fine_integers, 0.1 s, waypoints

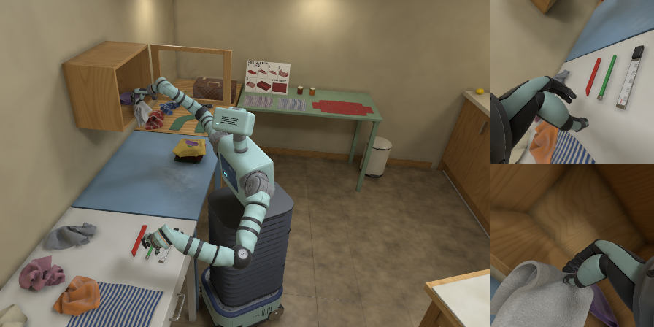R 406 -660 432, 40 -25 -88, 75 -47 47, 2, tips 6 28 105, 18 40 105, 5 45 107. L 542 198 141, 6 -13 -99, -41 90 -15, 42, tips 13 -12 104, 17 -66 105, 4 -67 105. Base. Camera 693 1263 1227, -40 -75 -54, -90 44 5
40648,-66047,43184,23631,12996,3249,192,587,2786,10456,1768,3954,10457,540,4523,10744,54188,19833,14127,-6651,30331,-2228,4210,1265,-1190,10435,1739,-6635,10502,356,-6687,10521,0,0,0

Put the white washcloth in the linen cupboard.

42213,-66959,43087,23548,13149,3265,0,1483,5108,9636,1610,2807,9895,449,3358,10205,54208,19881,14104,-6651,30337,-2259,4277,1259,-1218,10503,1718,-6695,10556,343,-6763,10526,-43,-14,-2
